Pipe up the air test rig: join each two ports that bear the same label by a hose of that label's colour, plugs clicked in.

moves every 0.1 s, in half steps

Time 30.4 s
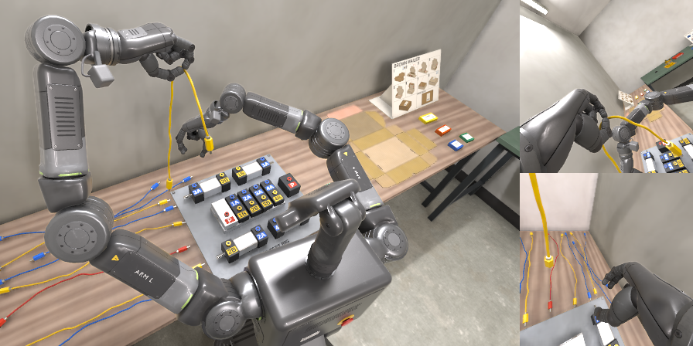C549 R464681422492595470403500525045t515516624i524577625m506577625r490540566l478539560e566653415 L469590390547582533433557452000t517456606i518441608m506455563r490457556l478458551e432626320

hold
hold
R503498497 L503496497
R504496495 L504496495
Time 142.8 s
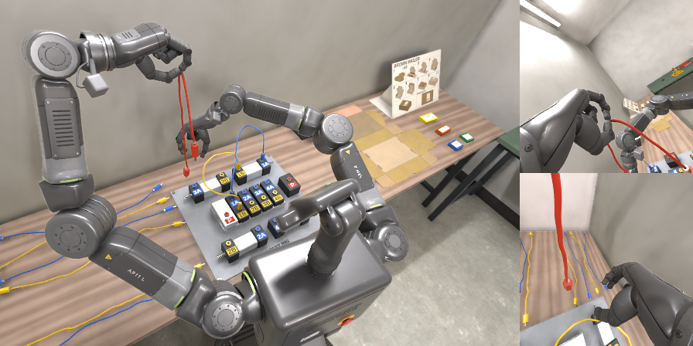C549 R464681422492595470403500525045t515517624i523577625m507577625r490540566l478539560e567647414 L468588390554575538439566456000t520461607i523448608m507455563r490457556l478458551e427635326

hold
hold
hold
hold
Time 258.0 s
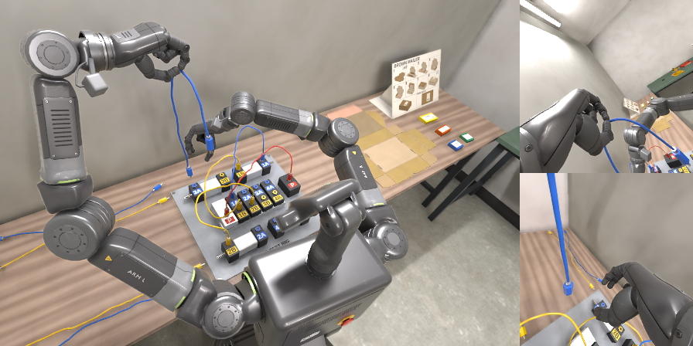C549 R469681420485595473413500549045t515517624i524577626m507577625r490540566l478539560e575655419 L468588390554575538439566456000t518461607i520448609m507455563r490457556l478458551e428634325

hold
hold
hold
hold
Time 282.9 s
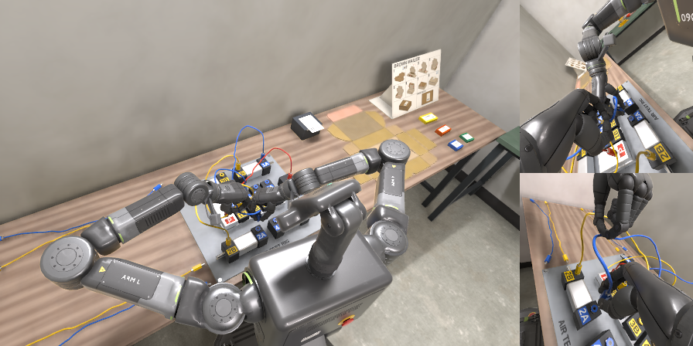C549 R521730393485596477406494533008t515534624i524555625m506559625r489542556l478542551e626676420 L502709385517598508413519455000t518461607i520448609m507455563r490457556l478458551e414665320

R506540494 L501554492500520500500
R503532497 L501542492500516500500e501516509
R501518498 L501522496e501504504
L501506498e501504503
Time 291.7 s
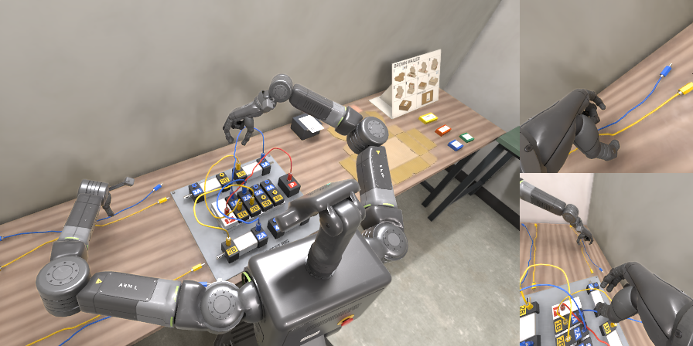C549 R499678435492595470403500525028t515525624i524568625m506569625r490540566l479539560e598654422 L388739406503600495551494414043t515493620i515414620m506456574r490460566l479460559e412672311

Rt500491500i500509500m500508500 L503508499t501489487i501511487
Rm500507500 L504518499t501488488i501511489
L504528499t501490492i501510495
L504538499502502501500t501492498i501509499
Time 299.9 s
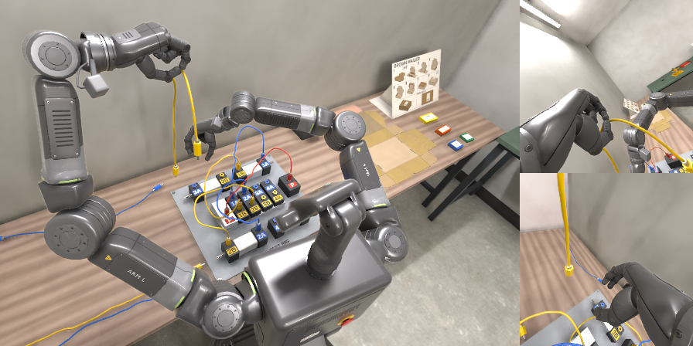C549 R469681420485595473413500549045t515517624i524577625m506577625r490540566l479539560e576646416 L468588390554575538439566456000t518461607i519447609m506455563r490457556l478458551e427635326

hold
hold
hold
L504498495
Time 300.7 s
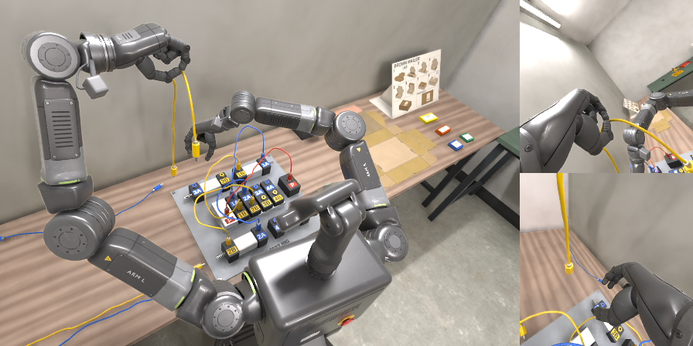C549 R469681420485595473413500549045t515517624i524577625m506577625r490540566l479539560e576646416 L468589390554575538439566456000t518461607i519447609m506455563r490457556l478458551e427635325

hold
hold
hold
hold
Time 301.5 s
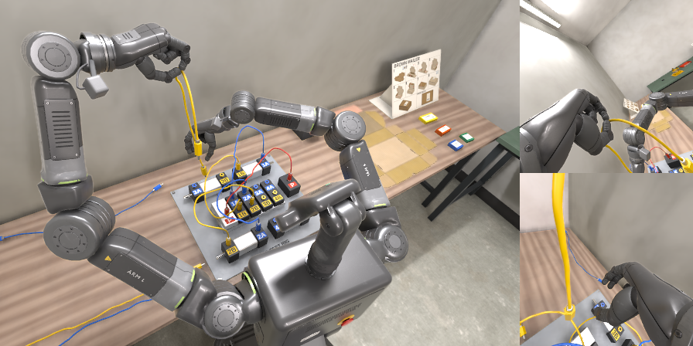C549 R469681420485595473413500549045t515517624i524577625m506577625r490540566l479539560e576646416 L468589390554575538439566456000t518461607i519447609m506455563r490457556l478458551e427635325

hold
hold
hold
hold
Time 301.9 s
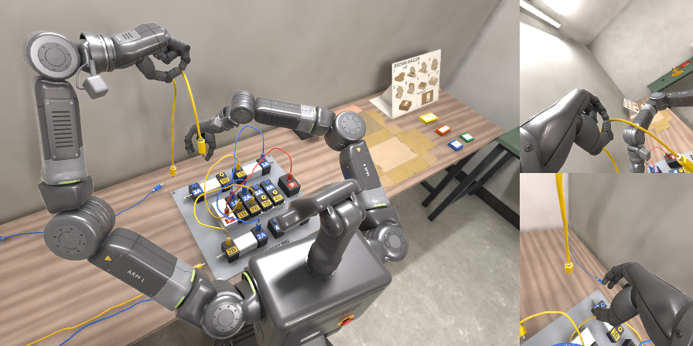C549 R469681420485595473413500549045t515517624i524577625m506577625r490540566l479539560e576646416 L468589390554575538439566456000t518461607i519447609m506455563r490457556l478458551e427635325

hold
hold
hold
hold
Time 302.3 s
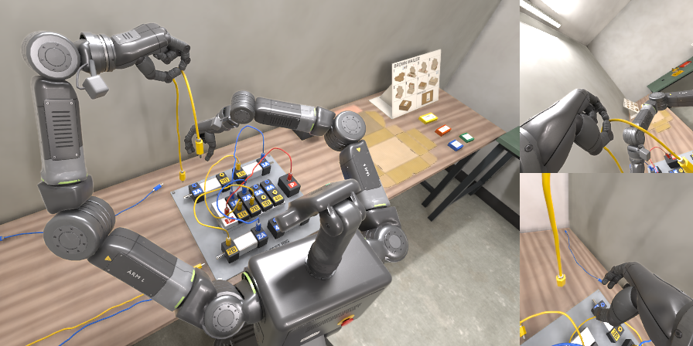C549 R469681420485595473413500549045t515517624i524577625m506577625r490540566l479539560e576646416 L468589390554575538439566456000t518461607i519447609m506455563r490457556l478458551e427635325

hold
hold
hold
hold
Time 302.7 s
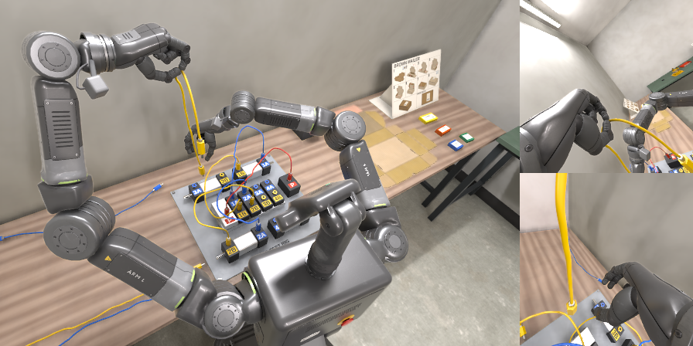C549 R469681420485595473413500549045t515517624i524577625m506577625r490540566l479539560e576646416 L468589390554575538439566456000t518461607i519447609m506455563r490457556l478458551e427635325

hold
hold
hold
hold
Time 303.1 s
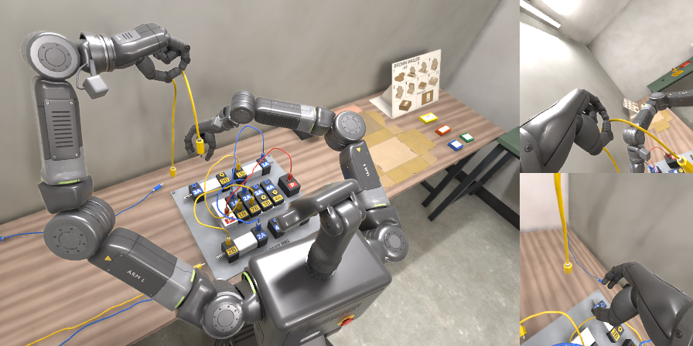C549 R469681420485595473413500549045t515517624i524577625m506577625r490540566l479539560e576646416 L468589390554575538439566456000t518461607i519447609m506455563r490457556l478458551e427635325

hold
hold
hold
hold
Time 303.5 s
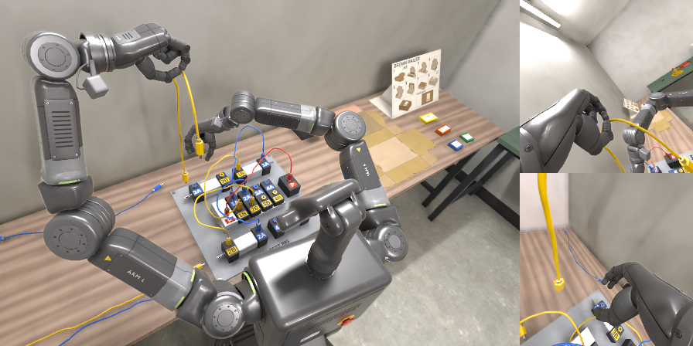C549 R469681420485595473413500549045t515517624i524577625m506577625r490540566l479539560e576646416 L468589390554575538439566456000t518461607i519447609m506455563r490457556l478458551e427635325

hold
hold
hold
hold
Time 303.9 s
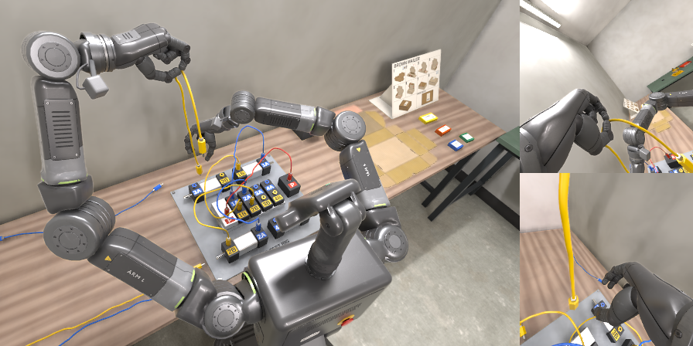C549 R469681420485595473413500549045t515517624i524577625m506577625r490540566l479539560e576646416 L468589390554575538439566456000t518461607i519447609m506455563r490457556l478458551e427635325

hold
hold
hold
hold
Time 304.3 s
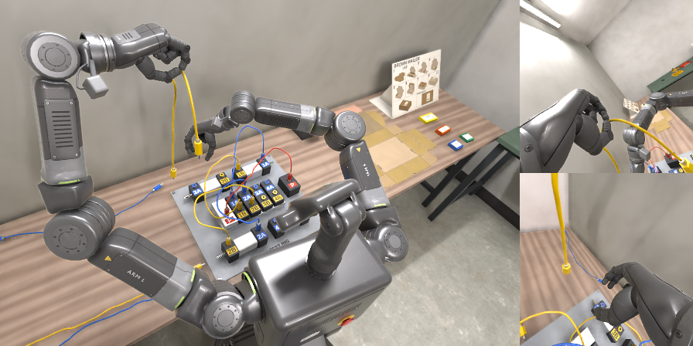C549 R469681420485595473413500549045t515517624i524577625m506577625r490540566l479539560e576646416 L468589390554575538439566456000t518461607i519447609m506455563r490457556l478458551e427635325

hold
hold
hold
hold
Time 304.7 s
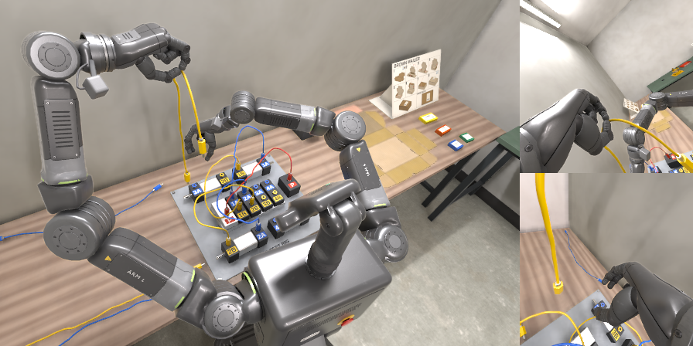C549 R469681420485595473413500549045t515517624i524577625m506577625r490540566l479539560e576646416 L468589390554575538439566456000t518461607i519447609m506455563r490457556l478458551e427635325

hold
hold
hold
hold
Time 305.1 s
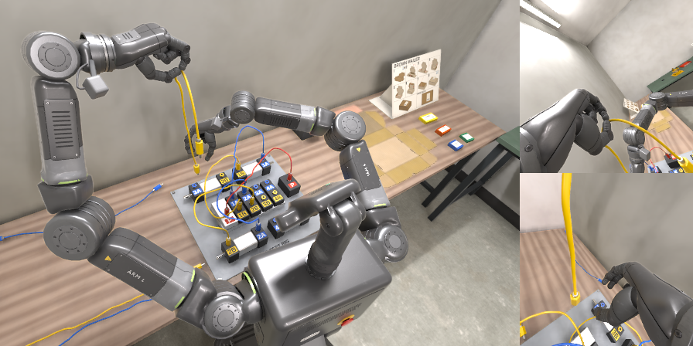C549 R469681420485595473413500549045t515517624i524577625m506577625r490540566l479539560e576646416 L468589390554575538439566456000t518461607i519447609m506455563r490457556l478458551e427635325

hold
hold
hold
hold
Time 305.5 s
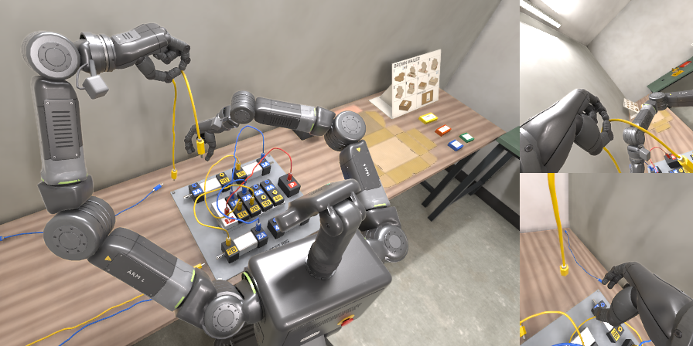C549 R469681420485595473413500549045t515517624i524577625m506577625r490540566l479539560e576646416 L468589390554575538439566456000t518461607i519447609m506455563r490457556l478458551e427635325

hold
hold
R499502478504500499500t500503500m500499500
R494506458507500498500t500508499i499497500m500497499r500500498l500500498
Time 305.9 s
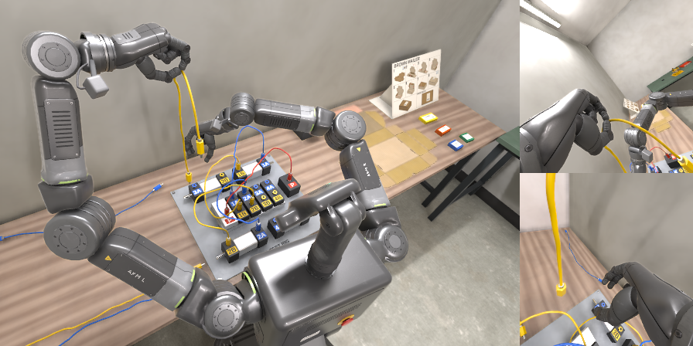C549 R468682418485596475413499549043t515518624i524577625m506576625r490540566l479539560e576645416 L468589390554575538439566456000t518461607i519447609m506455563r490457556l478458551e427635325

R489506441508500496500t500503500i499500500m500499500r500501500l500500499
R487506438508502496500t500498500i500499500
R486500444r500500501l500500501e476472479
R483494452503500499500
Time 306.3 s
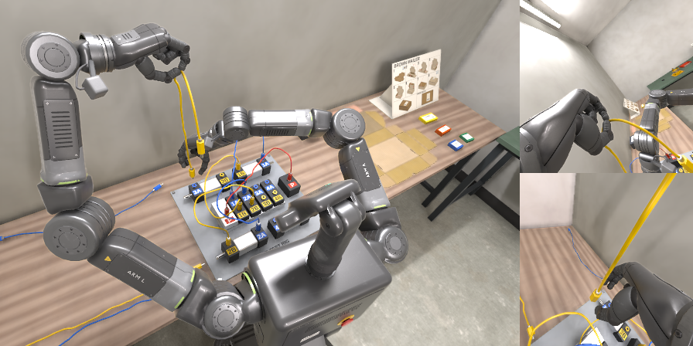C549 R465682406487597479413499549042t515518624i524576625m506576625r490540566l478539559e573640412 L468589389554575538439566456000t518461607i519447609m506455563r490457556l478458551e427635325

R484490461
R485490465
R487488470
R490490475
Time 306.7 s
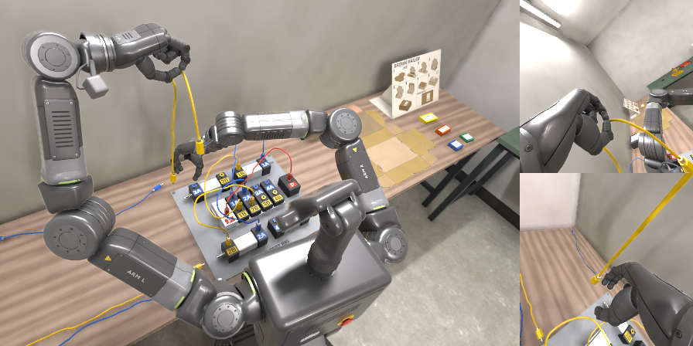C549 R462681399488597479413499549043t515518624i524576625m506576625r490540566l478539560e568637409 L468589390554575538439566456000t518461607i519447609m506455563r490457556l478458551e427635325

R492492480
R494494485
R499494491
R501496496
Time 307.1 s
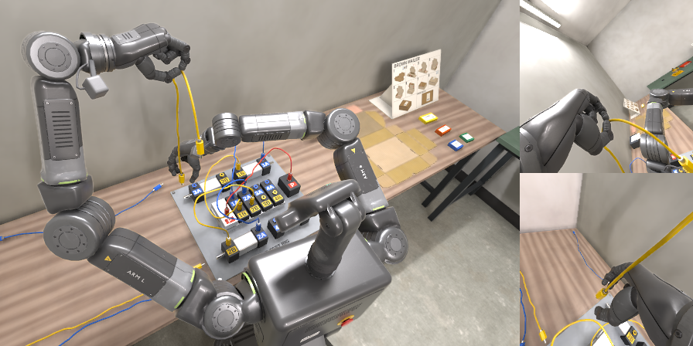C549 R460680397488597479413499549043t515518624i524576625m506576625r490540566l478539560e566636408 L468589390554575538439566456000t518461607i519447609m506455563r490457556l478458551e427635325

hold
hold
hold
hold
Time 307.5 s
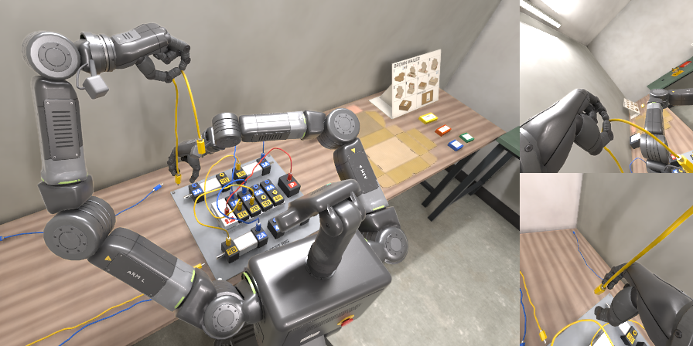C549 R460680397488597479413499549043t515518624i524576625m506576625r490540566l478539560e566637408 L468589390554575538439566456000t518461607i519447609m506455563r490457556l478458551e427635325

hold
hold
hold
hold
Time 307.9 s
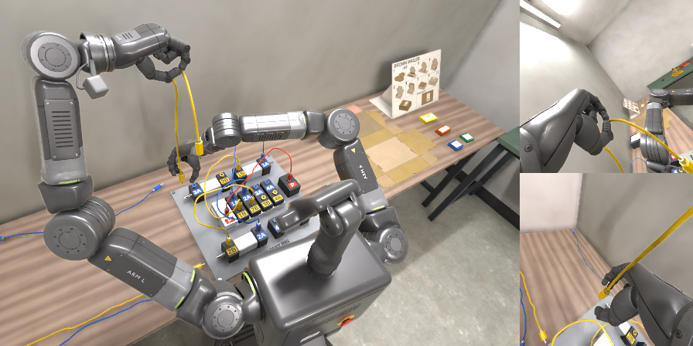C549 R460680397488597479413499549043t515518624i524576625m506576625r490540566l478539560e566637408 L468589390554575538439566456000t518461607i519447609m506455563r490457556l478458551e427635325

hold
hold
hold
hold
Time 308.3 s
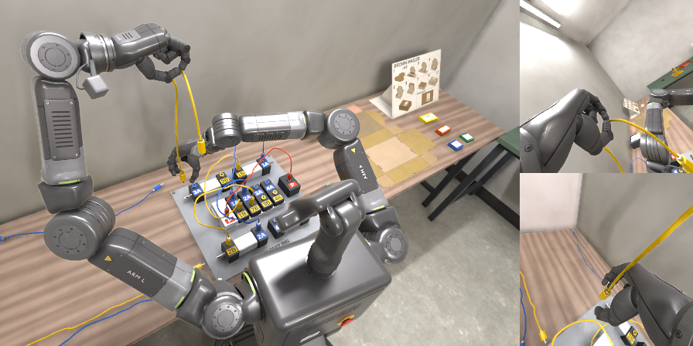C549 R460680397488597479413499549043t515518624i524576625m506576625r490540566l478539560e566637408 L468589390554575538439566456000t518461607i519447609m506455563r490457556l478458551e427635325

hold
hold
hold
hold
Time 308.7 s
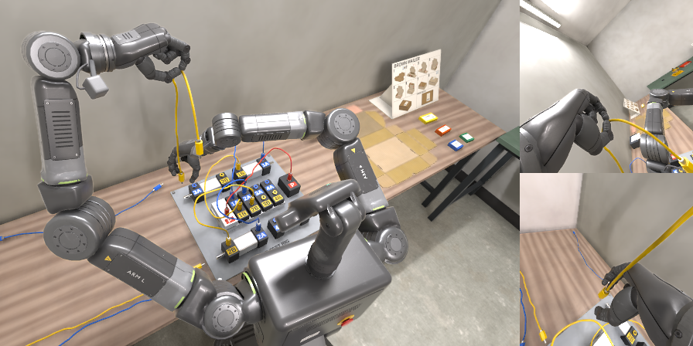C549 R460680397488597479413499549043t515518624i524576625m506576625r490540566l478539560e566637408 L468589390554575538439566456000t518461607i519447609m506455563r490457556l478458551e427635325

hold
hold
hold
hold
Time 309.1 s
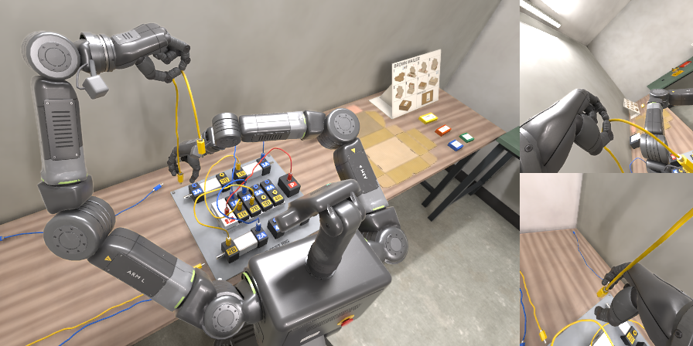C549 R460680397488597479413499549043t515518624i524576625m506576625r490540566l478539560e566637408 L468589390554575538439566456000t518461607i519447609m506455563r490457556l478458551e427635325

hold
hold
hold
hold
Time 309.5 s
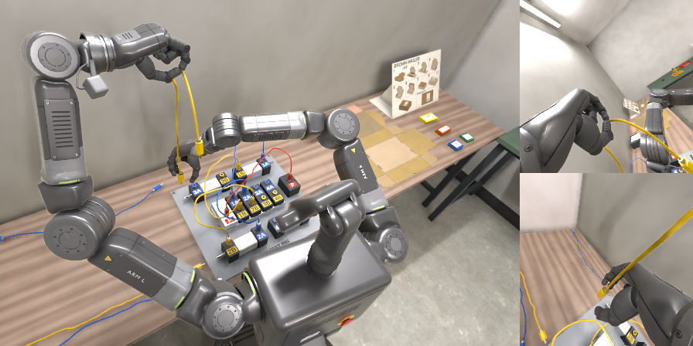C549 R460680397488597479413499549043t515518624i524576625m506576625r490540566l478539560e566637408 L468589390554575538439566456000t518461607i519447609m506455563r490457556l478458551e427635325

hold
hold
hold
hold
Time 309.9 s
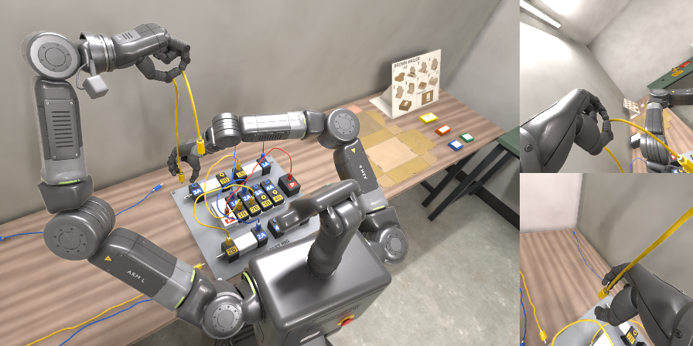C549 R460680397488597479413499549043t515518624i524576625m506576625r490540566l478539560e566637408 L468589390554575538439566456000t518461607i519447609m506455563r490457556l478458551e427635325

hold
hold
hold
hold
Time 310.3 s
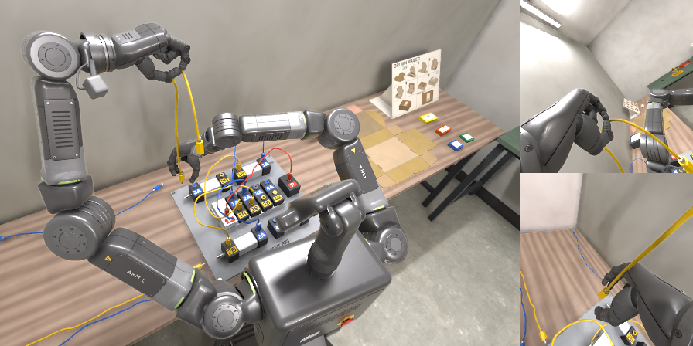C549 R460680397488597479413499549043t515518624i524576625m506576625r490540566l478539560e566637408 L468589390554575538439566456000t518461607i519447609m506455563r490457556l478458551e427635325

hold
hold
hold
hold
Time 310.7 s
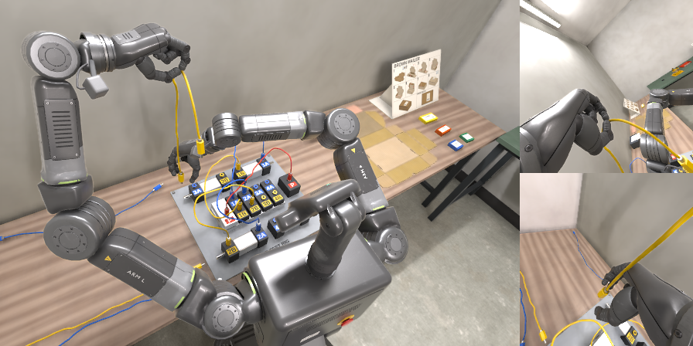C549 R460680397488597479413499549043t515518624i524576625m506576625r490540566l478539560e566637408 L468589390554575538439566456000t518461607i519447609m506455563r490457556l478458551e427635325

hold
hold
R500502500t500503500i500498500m500497500
R495504502t500505500i500496500m500495500
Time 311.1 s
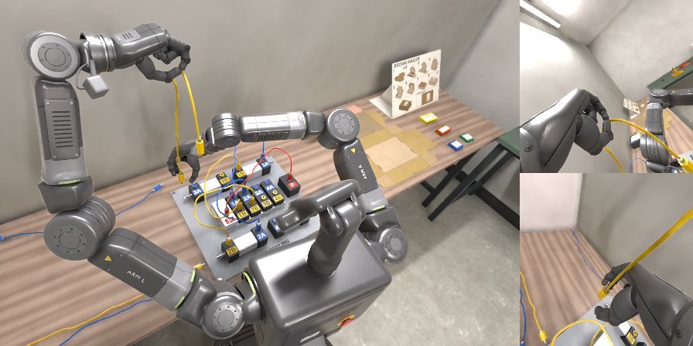C549 R460681397488597479413499549040t515519624i524574625m506574625r490540566l478539560e566637408 L468589390554575538439566456000t518461607i519447609m506455563r490457556l478458551e427635325

R494506504i500496500m500495500
R494506504499500502500t500504500i500496500m500495500
Rt500504500i500496500m500495500
Rt500504500i500496500m500495500
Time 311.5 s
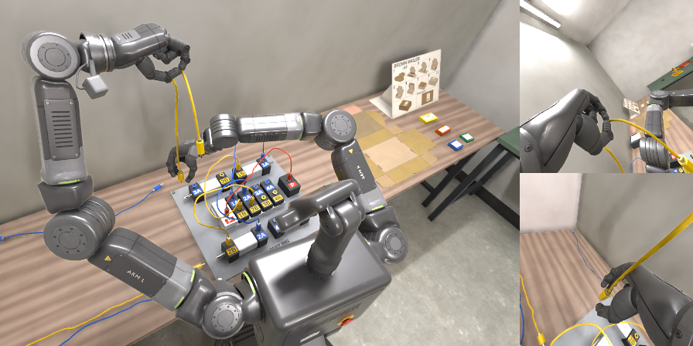C549 R458682398487597479413499549028t515525624i524569625m506567625r490540566l478539560e565638408 L468589390554575538439566456000t518461607i519447609m506455563r490457556l478458551e427635325

Rt500504500i500496500m500495500
Rt500504500i500496500m500495500
Rt500504500i500496500m500495500
Rt500504500i500496500m500495500
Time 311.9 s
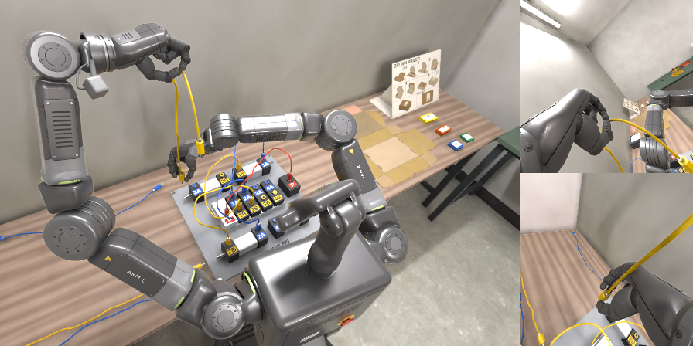C549 R458682398487597479413499549018t515529624i524564625m506561625r490540566l478539560e565638408 L468589390554575538439566456000t518461607i519447609m506455563r490457556l478458551e427635325

Rt500504500i500496500m500495500
Rt499504500i500496500m500495500
Rt499500500i500496500m500499500
Ri500496500m500500499
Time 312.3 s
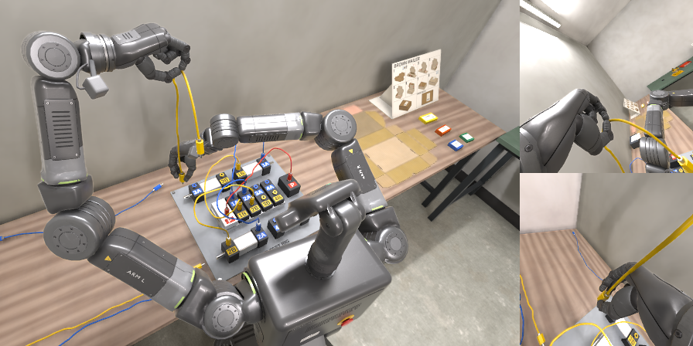C549 R458682398487597479413499549013t515530625i524559625m506559626r490540566l478539560e565638408 L468589390554575538439566456000t518461607i519447609m506455563r490457556l478458551e427635325

Ri500496500
Ri500495500
Ri500495500
Rt501507498i499499499m500498499
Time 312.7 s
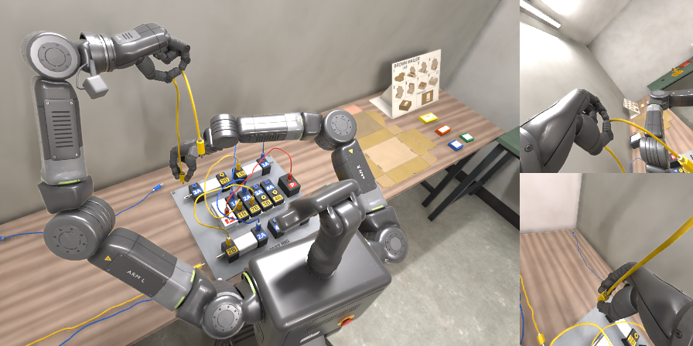C549 R458682398487597479413499549012t514529625i524555626m506559625r490540566l478539560e565638408 L468589390554575538439566456000t518461607i519447609m506455563r490457556l478458551e427635325

Rt502514496i498497498m500495498r500500497l501501498
Rt503519494i498494497m500493497
Rt502516495i498492497r500500497l501500497
Rm499492497r500500497l501500498
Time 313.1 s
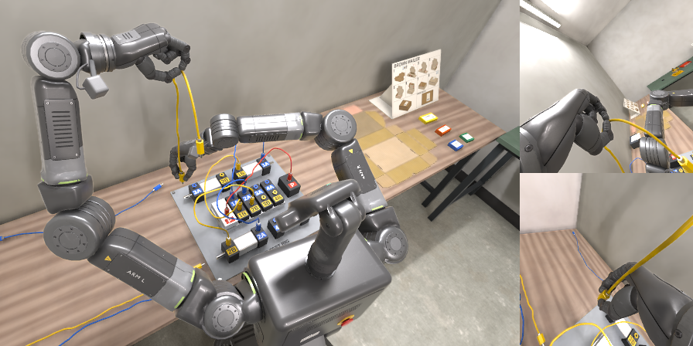C549 R458682398487597479413499549009t515533624i524557625m507558625r490540563l479539557e565638408 L468589390554575538439566456000t518461607i519447609m506455563r490457556l478458551e427635325

R504498501r500500497l500500498 L504498501
R513498517r500500497l500500498 L507502515497496501500
R523500538502498501500 L514506532494492504500
R534504561504496499500r500501497l500501498e529512519 L521508554491488507500
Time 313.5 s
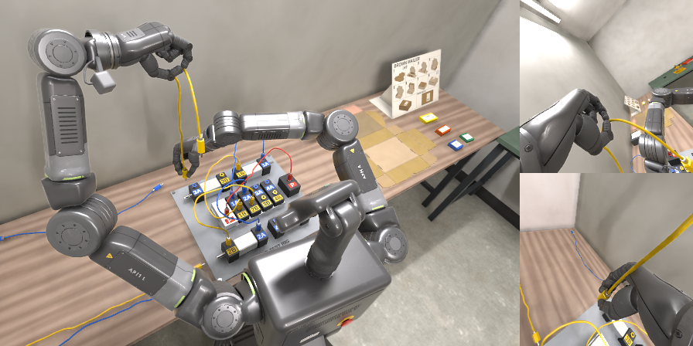C549 R461682403487597480412498548009t515533624i523557625m506558625r490540560l479540555e567639410 L469590394551577538440564452000t518461607i519447609m506455563r490457556l478458551e428634327

R541506578504496499500e535518523 L525510568490486509500
R544504585504496499500r500501498l500501498e534524524 L527514575490484509500
R546504588504496499500e536526523 L524514576490482509500
R546506588506496500500r500501498l500501498 L525514574489482509500
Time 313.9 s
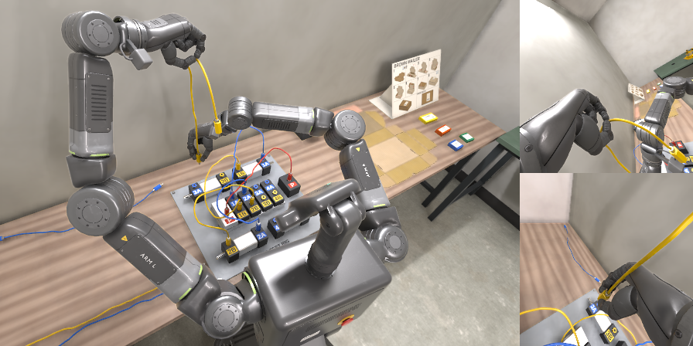C549 R470684422488598483411497545009t515533624i523557625m506558625r490541557l478541552e575644415 L473593411541583537442555440000t518461607i519447609m506455563r490457556l478458551e435629334

R544506585506496502500 L526512571489482509500
R544506585506496502500 L529516569490482509500
R544508585506496500500t501514496r499502499 L528520567490482509500
R543520583 L526530566489482509500e540488531
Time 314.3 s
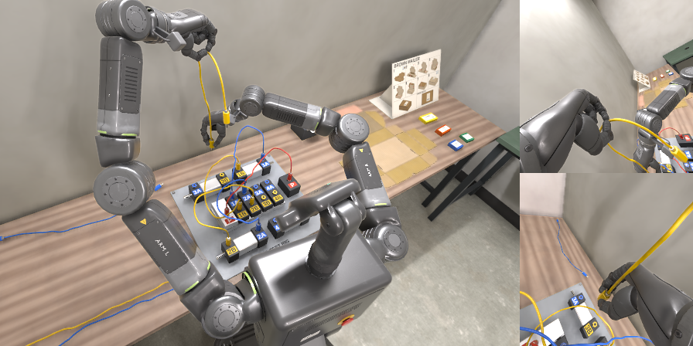C549 R478686441488598486410495543009t515533624i523556625m506558625r490543556l478542551e581650419 L478598426532589534447546429000t518461607i519447609m506455563r490457556l478458551e445625343

R540536575504498499500 L521542562489484509500e531496526
R533554562504498499500 L511562553490484509500e504510518
R526570547 L502580543490482509500e482524509
R515580529502498501500 L491590526491482507500e461532497
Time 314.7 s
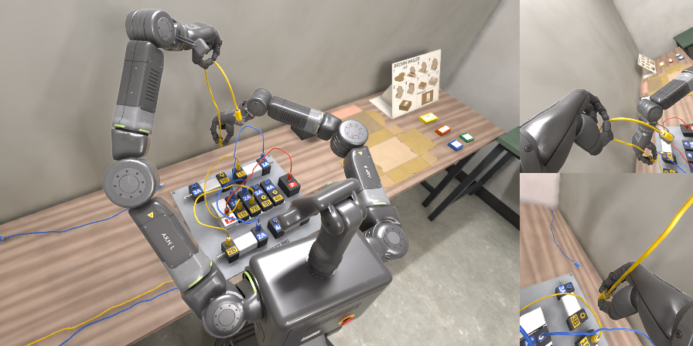C549 R484699454489599488409495541009t514533624i523556625m506558625r490543556l478542551e584659422 L479612437522593530454537419000t518461607i519447609m506455563r490457556l478458551e447626346

R510588514 L483598513489484507500e453534484
R505592504 L479600499489484509500
R503592499e500542506 L481600493489484509500
R501590498e497538503 L482596490491484507500
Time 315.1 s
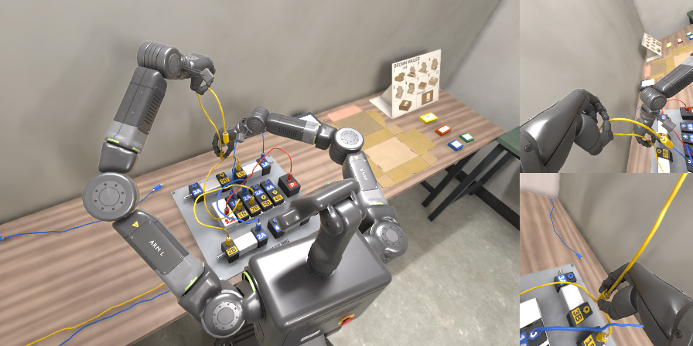C549 R485719455489599488409494541009t514533624i523556625m506558625r490543556l478542551e586668424 L474634437513596524462528412000t518461607i519447609m506455563r490457556l478458551e437633342

R501582498 L484592490491486507500
R501568498 L486576491491488507500
R503554499 L489560494492490506500
R504542499 L493544495494492504500
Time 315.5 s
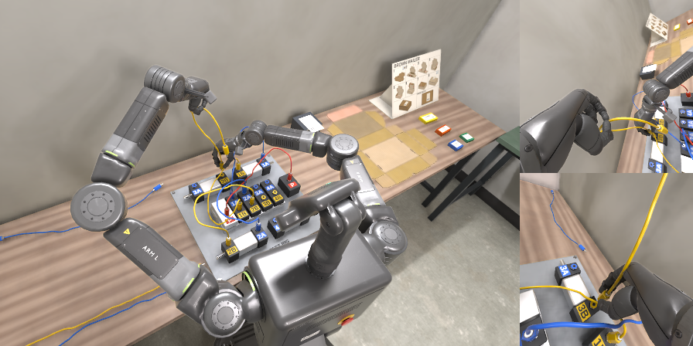C549 R485733455488599488409494541009t514533624i523556625m506558625r490543556l478542551e585676425 L470650436507598519469521407000t518461607i519447609m506455563r490457556l478458551e431637338

R503532499502500501500 L498534495497494503500
R503516499t502516495 L499516496
Le501498498
hold
